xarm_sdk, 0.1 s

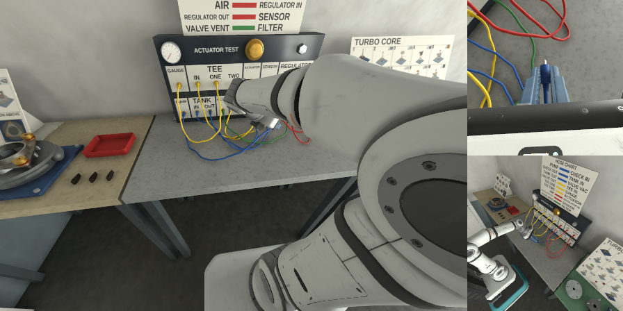R 466 -78 970, 37 -66 -66, -87 -50 1, 13. Base. Camera 5 139 1278, 72 -10 -69, -14 -99 0
arm.set_servo_cartesian([466.0, -77.7, 969.6, 179.1, -48.9, -59.4])
arm.set_gripper_position(98)
base.move(0.0, 0.0, 0.0)

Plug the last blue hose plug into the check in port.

arm.set_servo_cartesian([482.1, -56.0, 979.0, 179.6, -48.5, -50.0])
arm.set_gripper_position(2)
